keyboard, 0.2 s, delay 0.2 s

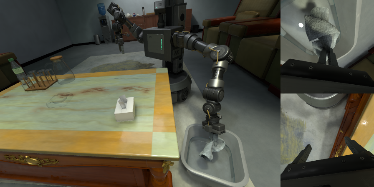R -213 281 1249, -1 100 0, 33 0 -94, 110. L 346 676 468, 1 90 -44, 43 -40 -81, 8. Camera 875, -6 53 85, 99 12 0

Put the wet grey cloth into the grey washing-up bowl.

L> f33 x4
